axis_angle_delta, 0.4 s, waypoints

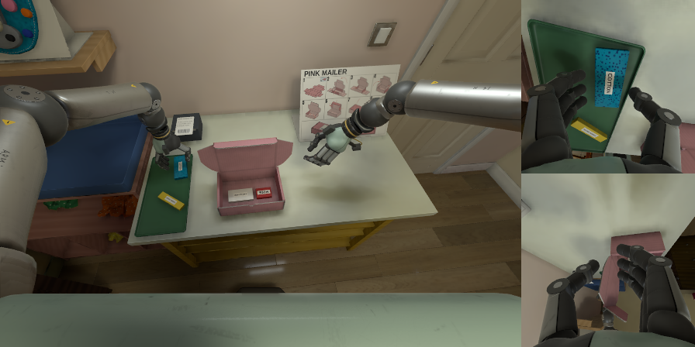R 600 -181 157, 10 54 -83, -100 4 -9, 26, tips 0 -23 145, 23 21 147, 0 21 147, -23 21 147. L 651 339 53, 0 -1 -100, 24 -97 1, 64, tips 0 41 145, 23 -40 146, 0 -41 146, -23 -41 146. Base. Head 0 55. Camera 128 0 714, 57 0 -82, 0 -100 0

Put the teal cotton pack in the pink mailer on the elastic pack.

right position: 0.1 -0.1 -0.1; gripper: 2.7; thumb: 0.0 -0.1 0.0; index: 0.0 0.0 0.0; middle: 0.0 0.0 -0.1; ring: 0.0 0.0 -0.1
left position: -0.5 -0.1 -3.0; rotation: -0.69 0.59 0.43 0.1; gripper: 6.3; thumb: 0.0 0.0 0.1
base: 0.0 0.0 0.0
head: -0.1 0.0
